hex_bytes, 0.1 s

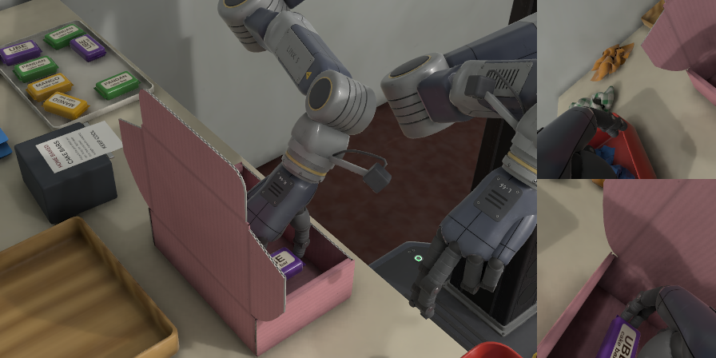R 8 796 717, 0 100 1, -79 0 -61, 63, tips 15 7 125, 23 86 125, 7 85 125, -10 42 56, -22 42 51. L 209 664 579, 0 100 0, 79 0 61, 96, tips 15 12 123, 23 -106 124, 6 -106 125, -10 -40 66, -22 -39 60. Base. Camera 846, 0 67 74, 100 0 0

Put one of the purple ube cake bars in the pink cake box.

8018018708008008007D2800800800800800800800800800800800800800800800800800800800800800000800800800800800800800800800800800800800800800800800800
